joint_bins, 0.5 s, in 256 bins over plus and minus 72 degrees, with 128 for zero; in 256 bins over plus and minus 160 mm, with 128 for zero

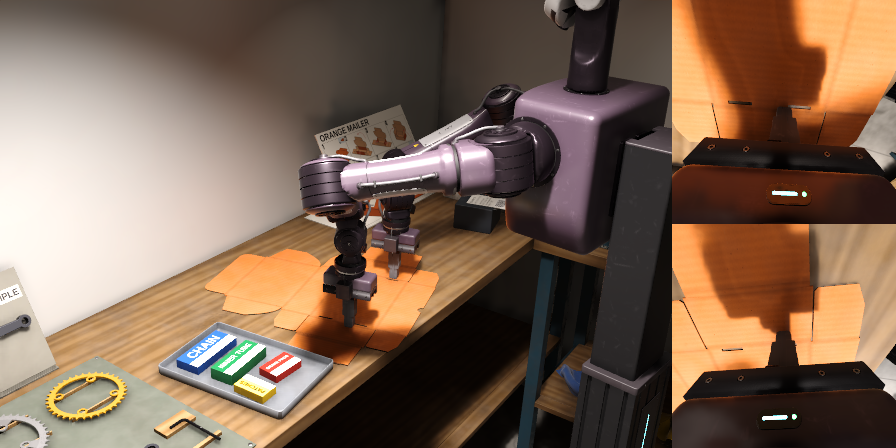R joints 82 6 -116 66 -62 3 39, 514 -30 865, 0 0 -100, -92 -39 0, 0. L joints 79 46 -111 98 -62 -11 73, 432 217 865, 0 0 -100, -92 -38 0, 0. Torso joints 832. Base. Camera -602 1311 1770, 64 -65 -41, -71 -70 1

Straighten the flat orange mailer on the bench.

127 133 130 134 128 124 137 1 129 124 128 123 128 131 119 0 128 128 128 128
